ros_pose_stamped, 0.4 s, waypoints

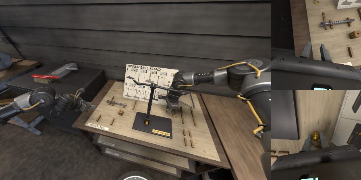R 556 -252 818, 0 0 -100, 100 6 0, 26. L 554 315 879, 55 -25 -80, -55 -83 -12, 32. Base. Head 0 41. Camera 134 0 1395, 75 0 -66, 0 -100 0
right_pose: {position: {x: 0.5555, y: -0.2515, z: 0.8183}, orientation: {x: -0.687, y: -0.727, z: -0.002, w: 0.001}}
right_gripper: {position: 0.0264}
left_pose: {position: {x: 0.5536, y: 0.3147, z: 0.8789}, orientation: {x: 0.902, y: -0.292, z: 0.317, w: 0.036}}
left_gripper: {position: 0.0317}
base: {forward: 0.0000, left: 0.0000, turn_left: 0.000}
head: {pan: -0.001, tilt: 0.719}

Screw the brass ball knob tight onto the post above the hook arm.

right_pose: {position: {x: 0.5556, y: -0.2516, z: 0.8496}, orientation: {x: -0.685, y: -0.728, z: -0.002, w: 0.002}}
right_gripper: {position: 0.0000}
left_pose: {position: {x: 0.5537, y: 0.3145, z: 0.8788}, orientation: {x: 0.902, y: -0.292, z: 0.317, w: 0.036}}
base: {forward: 0.0000, left: 0.0000, turn_left: -0.001}
